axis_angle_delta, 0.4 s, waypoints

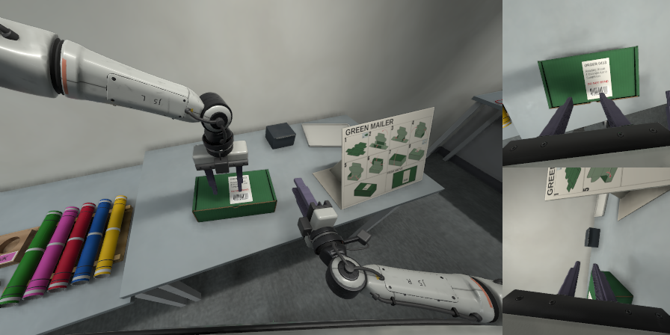R 462 -162 138, 98 11 -17, -17 -1 -99, 30. L 460 61 142, 1 0 -100, 11 -99 0, 65. Base. Camera 149 -3 572, 68 -2 -74, -3 -100 0

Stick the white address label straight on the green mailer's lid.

right position: 0.1 0.0 0.0; rotation: -0.08 0.27 -0.96 0.5
left position: -1.0 9.1 2.8; rotation: -0.07 0.69 -0.72 0.4; gripper: 8.0
base: 0.0 0.0 0.0
